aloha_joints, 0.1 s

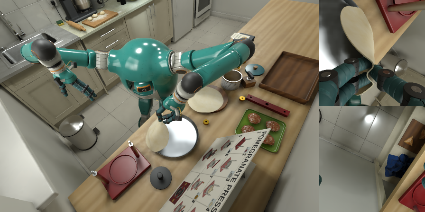R joints 146 75 -76 103 127 -109 -23, 406 -182 1157, 0 1 -100, 0 100 1, 126, tips 0 -75 146, 12 74 147, -12 74 147. L joints -5 121 49 113 -42 64 -34, 425 204 1062, 15 -51 -85, 24 -81 53, 0, tips 0 5 147, 12 -7 148, -12 -7 148. Torso joints 395. Base. Camera 806 350 1658, -59 -23 -78, -21 97 -12
[-0.091, 2.113, 0.861, 1.980, -0.727, 1.126, -0.595, 0.00, 0.000, 0.005, 0.147, 0.012, -0.007, 0.148, -0.012, -0.007, 0.148, 2.541, 1.305, -1.332, 1.797, 2.215, -1.898, -0.399, 1.00, 0.000, -0.075, 0.146, 0.012, 0.074, 0.147, -0.012, 0.074, 0.147, 0.395, 0.000, 0.000, 0.000]

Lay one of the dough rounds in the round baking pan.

[-0.102, 2.030, 0.822, 2.028, -0.789, 1.124, -0.621, 0.00, 0.000, -0.003, 0.143, 0.012, -0.001, 0.145, -0.012, 0.000, 0.145, 2.541, 1.305, -1.332, 1.797, 2.215, -1.899, -0.399, 1.00, 0.000, -0.075, 0.146, 0.012, 0.074, 0.147, -0.012, 0.074, 0.147, 0.395, 0.000, 0.000, 0.000]
